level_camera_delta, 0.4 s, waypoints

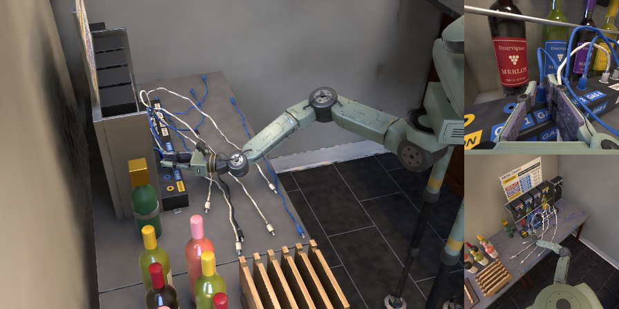R -250 1057 1301, -98 5 17, 17 -1 99, 18. Base. Camera 1924, -2 62 78, 100 3 0

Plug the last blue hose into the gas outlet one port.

R508499499500500500509 B500500500
